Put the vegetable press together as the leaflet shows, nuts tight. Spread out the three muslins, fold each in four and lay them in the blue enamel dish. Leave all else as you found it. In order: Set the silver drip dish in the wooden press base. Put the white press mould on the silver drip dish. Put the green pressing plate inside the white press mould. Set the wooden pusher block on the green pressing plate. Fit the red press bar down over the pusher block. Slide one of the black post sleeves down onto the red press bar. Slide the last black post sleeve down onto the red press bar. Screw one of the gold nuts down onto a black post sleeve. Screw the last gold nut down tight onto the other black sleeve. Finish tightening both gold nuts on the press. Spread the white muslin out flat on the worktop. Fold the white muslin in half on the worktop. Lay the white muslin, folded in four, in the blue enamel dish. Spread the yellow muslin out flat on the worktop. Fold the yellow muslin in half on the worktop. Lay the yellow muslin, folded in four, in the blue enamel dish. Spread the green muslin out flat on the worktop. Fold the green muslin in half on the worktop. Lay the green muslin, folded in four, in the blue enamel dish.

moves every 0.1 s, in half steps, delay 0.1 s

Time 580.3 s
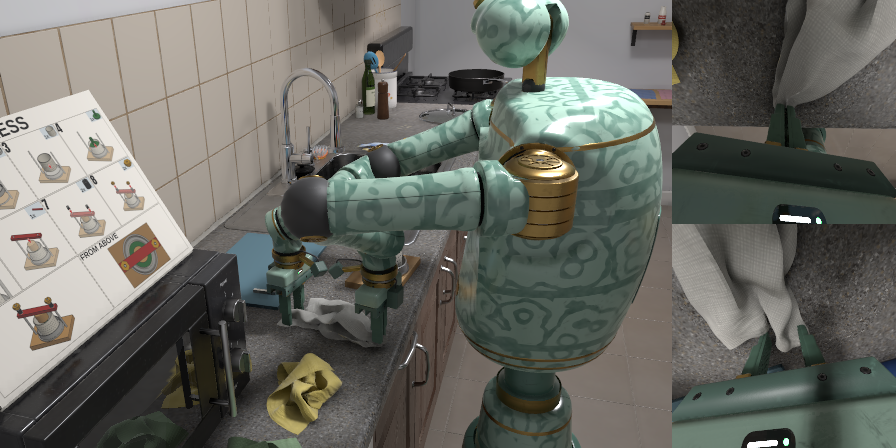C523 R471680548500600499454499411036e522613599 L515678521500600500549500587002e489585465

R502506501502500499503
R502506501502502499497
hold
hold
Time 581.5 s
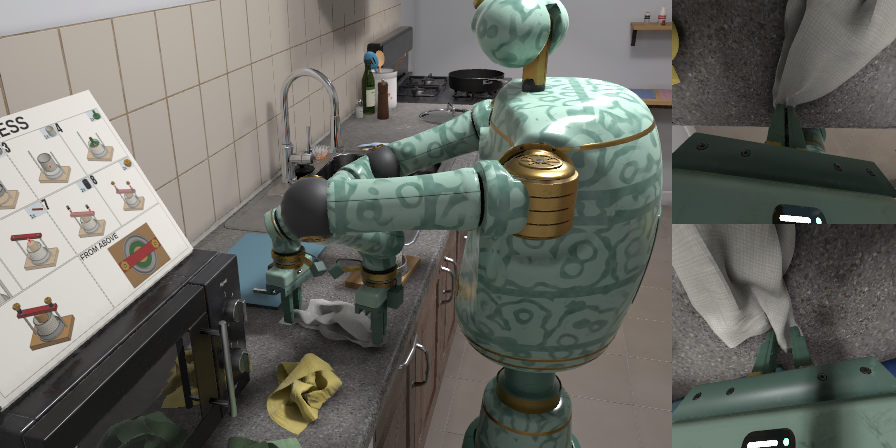C523 R470680548500600499453499411020e522613599 L515678521500600500549500587002e489585465

hold
R501506502502500499496
hold
hold
hold
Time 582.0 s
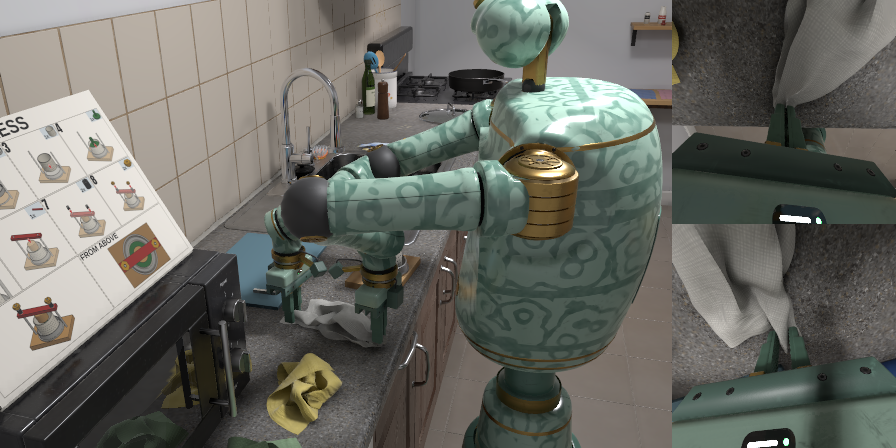C523 R470680548500600499454499411016e522613599 L515678521500600500549500587002e489585465

R501506502500500500495
hold
hold
hold
R502506501502500499496
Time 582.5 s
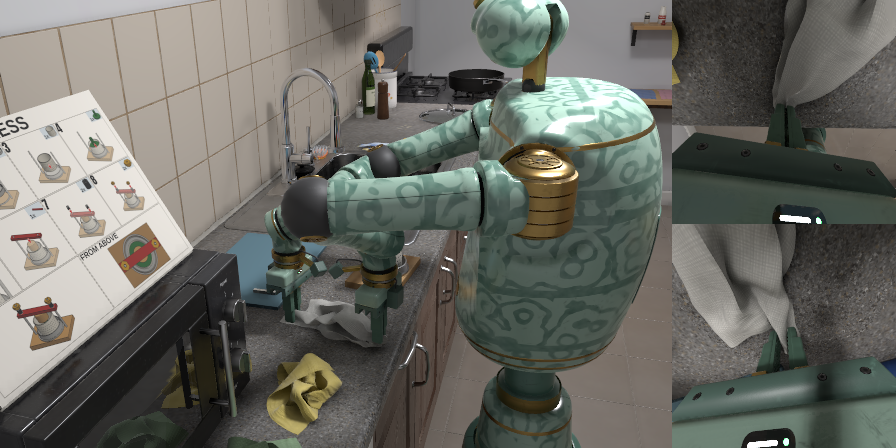C523 R470680548499600499454499411012e522613599 L515678521500600500549500587002e489585465

hold
R501506502
hold
R501506502499500498497
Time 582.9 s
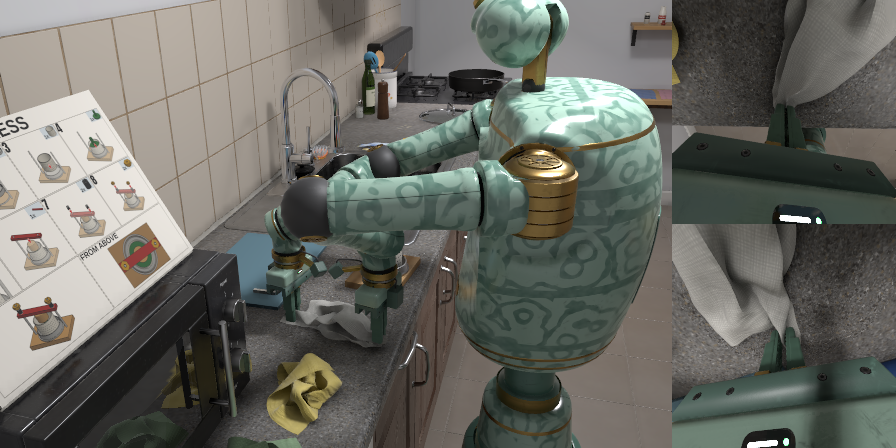C523 R470680548500600500454499411008e522613599 L515678521500600500549500587002e489585465

hold
hold
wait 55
R503490503 L501490504
R504472507 L502480508
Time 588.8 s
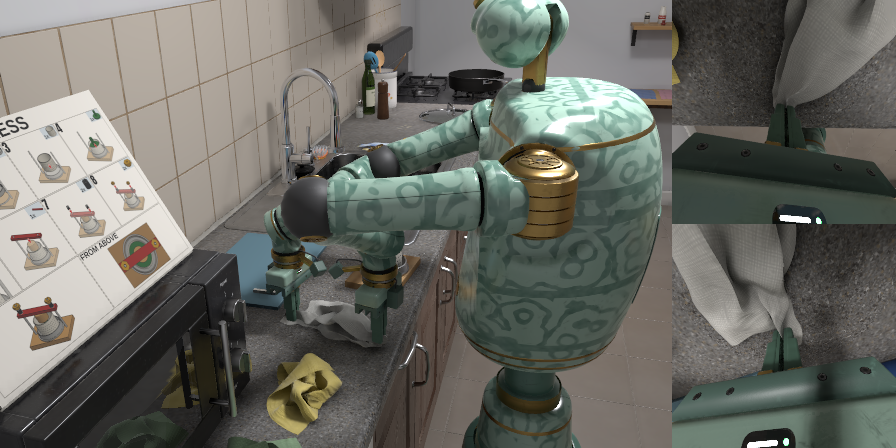C523 R470680548500600499454499411003e522613599 L515678521500600500549500587002e489585465

R505448511 L505468513
R510432514502500501500 L506460517
R511426518502502499500 L509456518498500499500
R511428520499502496500 L509458518497502497500
